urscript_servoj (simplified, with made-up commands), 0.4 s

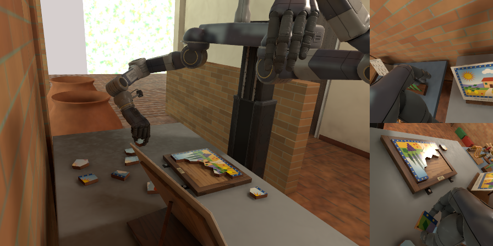R joints 57 73 -101 96 108 -70 -76, 381 -152 72, 0 -1 -100, -32 95 -1, 17, tips 15 24 124, 15 66 125, 7 45 63, -10 41 57, -22 41 51. L joints 81 103 -43 98 81 -109 44, 402 410 443, 0 0 -100, -87 -50 0, 96, tips 15 12 123, 21 -106 124, 4 -106 125, -13 -107 122, -28 -104 102. Torso joints 582. Base. Camera 829 689 475, -59 -74 -32, -79 61 6
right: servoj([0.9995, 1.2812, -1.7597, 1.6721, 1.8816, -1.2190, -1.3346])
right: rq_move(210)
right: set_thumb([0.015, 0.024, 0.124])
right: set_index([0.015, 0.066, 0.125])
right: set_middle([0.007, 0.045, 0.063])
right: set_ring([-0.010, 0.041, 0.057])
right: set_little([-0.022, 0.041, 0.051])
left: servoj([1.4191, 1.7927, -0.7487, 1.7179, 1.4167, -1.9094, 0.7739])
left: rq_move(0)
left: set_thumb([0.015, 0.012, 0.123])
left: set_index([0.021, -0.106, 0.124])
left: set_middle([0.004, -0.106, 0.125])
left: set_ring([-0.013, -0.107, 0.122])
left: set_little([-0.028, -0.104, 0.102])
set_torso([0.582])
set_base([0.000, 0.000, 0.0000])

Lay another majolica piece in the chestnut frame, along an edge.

right: servoj([0.8112, 1.2550, -1.8378, 1.8838, 1.6464, -0.9374, -0.8253])
right: rq_move(251)
right: set_thumb([0.016, 0.038, 0.121])
right: set_index([0.017, 0.053, 0.121])
right: set_ring([-0.010, 0.044, 0.055])
right: set_little([-0.021, 0.042, 0.051])
left: servoj([1.4203, 1.7892, -0.7502, 1.7214, 1.4152, -1.9076, 0.7746])
set_torso([0.584])
set_base([0.000, 0.000, 0.0003])
